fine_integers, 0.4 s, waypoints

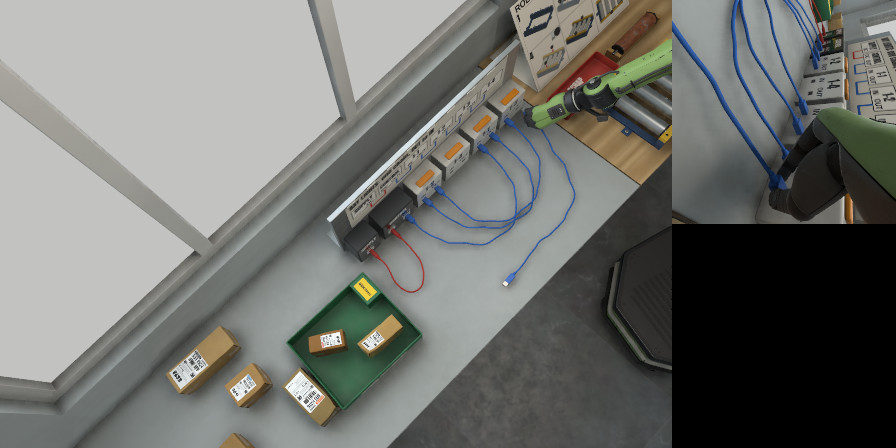R 335 -656 51, 6 -64 -76, 99 12 -3, 3, tips 15 33 124, 16 59 125, 7 45 63, -10 43 56. Base. Camera 1033 -43 1621, -3 -36 -93, -88 46 -15
33463,-65578,5102,16836,19288,-6494,338,1462,3337,12407,1569,5897,12534,689,4454,6339,-1011,4319,5583,0,0,0

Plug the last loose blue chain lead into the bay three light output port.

33631,-66119,4302,15319,20000,-5122,36,1572,4170,12148,1680,5162,12317,680,4518,6268,-1009,4322,5576,2,0,-1
